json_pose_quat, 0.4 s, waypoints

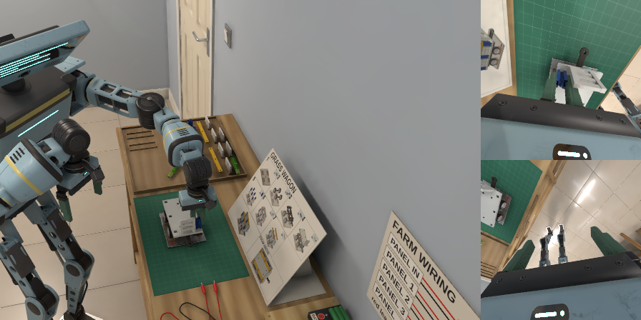R 458 -195 330, 0 0 -100, 0 -100 0, 110. L 633 106 92, 0 0 -100, -73 -68 0, 17. Base. Camera 1216 -944 1220, -32 74 -59, 91 42 5
{"right": {"position": [0.458, -0.195, 0.330], "rotation": [0.001, -1.000, 0.001, -0.001], "gripper": 0.110}, "left": {"position": [0.633, 0.106, 0.092], "rotation": [0.000, -0.918, 0.397, -0.001], "gripper": 0.017}, "base": [0.000, 0.000, 0.000]}

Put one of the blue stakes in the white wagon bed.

{"right": {"position": [0.458, -0.196, 0.330]}, "left": {"position": [0.633, 0.106, 0.091], "rotation": [0.000, -0.919, 0.393, -0.001], "gripper": 0.028}}
